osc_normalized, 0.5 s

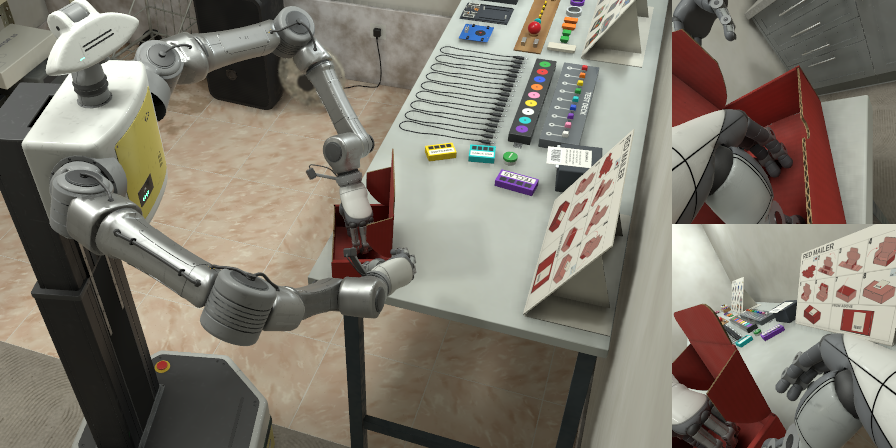R 618 2 964, -36 74 -56, 90 44 1, 49, tips 13 18 134, 24 83 136, 7 84 136, -11 84 132. L 531 190 838, 0 -1 -100, -45 89 -1, 50, tips 13 -18 134, 25 -84 135, 6 -83 135, -12 -84 132. Base. Camera 741 -1289 2240, -13 73 -67, 99 13 -4

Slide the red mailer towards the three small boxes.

[-0.213, -0.142, 0.053, -0.307, -0.191, 0.256, 0.05, 0.000, 0.000, 0.000, 0.000, 0.000, 0.000, 0.000, 0.000, 0.000, 0.000, 0.000, 0.000, 0.000, 0.000, 0.000, 0.000, 0.000, 0.000, 0.33, 0.000, 0.000, 0.000, 0.000, 0.000, 0.000, 0.000, 0.000, 0.000, 0.000, 0.000, 0.000, 0.000, 0.000, -0.001]
